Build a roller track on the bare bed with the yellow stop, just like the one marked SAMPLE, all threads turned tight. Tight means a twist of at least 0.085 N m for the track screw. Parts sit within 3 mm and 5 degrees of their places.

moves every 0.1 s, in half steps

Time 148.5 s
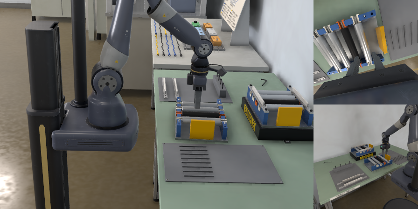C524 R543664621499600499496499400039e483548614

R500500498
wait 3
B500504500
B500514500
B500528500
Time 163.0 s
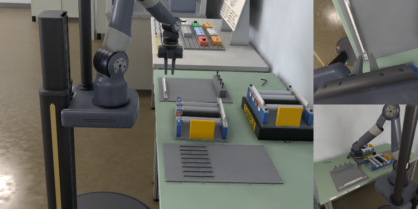C524 R518668717500600499600500503020e476548675

R473548543
R486554525
R494548511
R499534504
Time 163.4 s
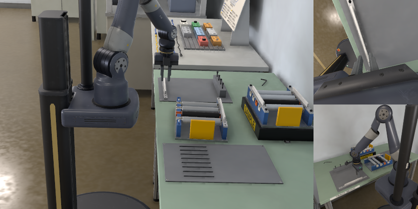C524 R515678722500600499600500503020e481551684

R500518498
hold
hold
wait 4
R502498498
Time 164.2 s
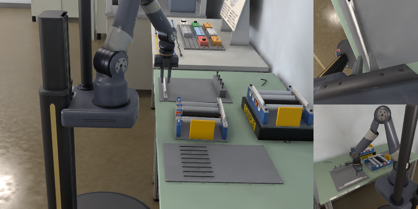C524 R515680722500600499600500503020e483552686

hold
hold
hold
R498510498
R498522498
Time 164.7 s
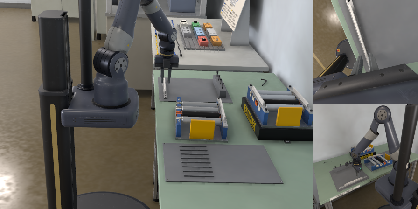C524 R515680722500600499600500503020e483553686

R500534498
R500542498
R500536498
R500522498
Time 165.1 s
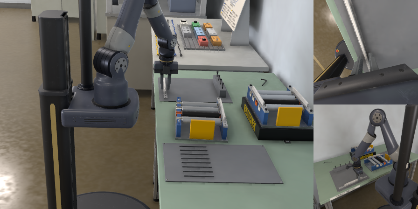C524 R515688722500600499600500503020e488556691

R500510498
hold
hold
R500498498500500500480
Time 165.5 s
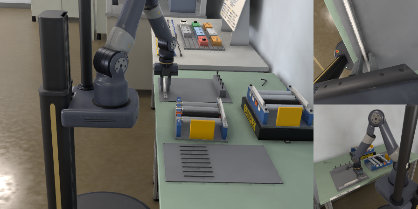C524 R515690722500600499600500503020e489557692

hold
hold
hold
hold
hold
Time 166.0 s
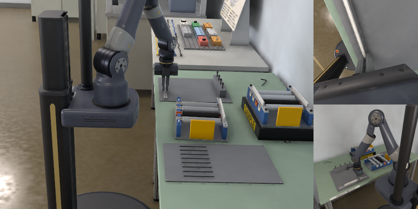C524 R515690722500600499600500503005e489557692

R500488498
R500470498
R501444494
R501422486
